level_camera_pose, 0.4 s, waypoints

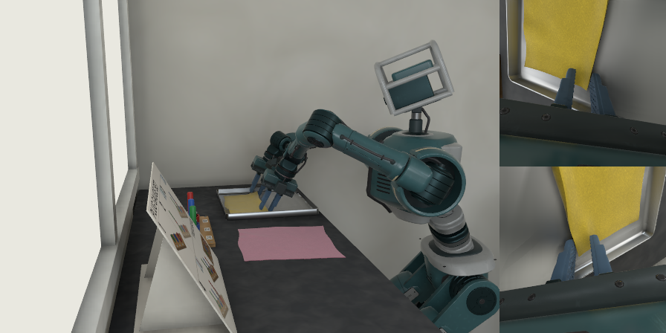R 17 481 1888, -44 90 5, -89 -43 -13, 22. L 49 482 1663, -44 89 13, 90 42 13, 22. Base. Camera 1357, 0 20 98, 100 1 0
R504620722456590505411457487022 L512621666456589513590542513022 B500500500

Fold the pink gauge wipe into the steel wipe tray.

R510609716458591505410459487040 L518610660458590512591540513040
